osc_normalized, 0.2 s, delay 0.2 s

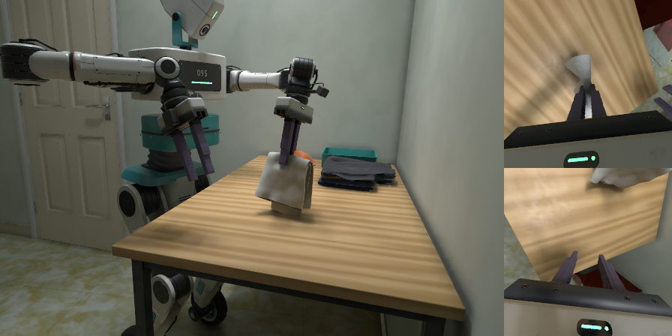R 434 -300 930, 42 0 -91, 91 0 42, 51. L 529 -60 935, -1 -25 -97, -7 -97 25, 12. Base. Camera 997 -857 1120, -58 79 -22, 80 59 2

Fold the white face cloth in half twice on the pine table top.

[0.000, 0.000, 0.000, 0.000, 0.000, 0.000, 0.20, -0.002, -0.008, 0.001, -0.005, -0.013, 0.005, 0.89, 0.000, 0.000, 0.000]
